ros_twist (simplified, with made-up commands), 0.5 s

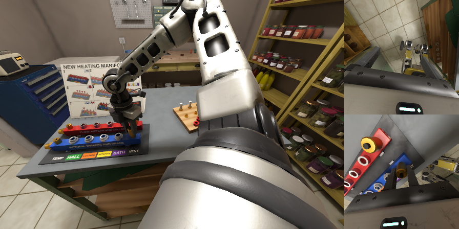R 383 -286 85, 0 1 -100, -100 -6 0, 26. L 305 265 318, 0 0 -100, 0 -100 0, 110. Base. Head -62 38. Camera 80 -76 427, 37 -69 -62, -88 -47 0

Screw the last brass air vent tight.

right_twist: {linear: {x: -0.001, y: 0.000, z: -0.001}, angular: {x: 0.01, y: 0.00, z: 1.50}}
right_gripper: {position: 0.039}
left_twist: {linear: {x: 0.000, y: 0.000, z: 0.000}, angular: {x: 0.00, y: 0.00, z: 0.00}}
left_gripper: {position: 0.110}
cmd_vel: {linear: {x: 0.000, y: 0.000}, angular: {z: 0.000}}
head: {pan: 0.00, tilt: 0.00}
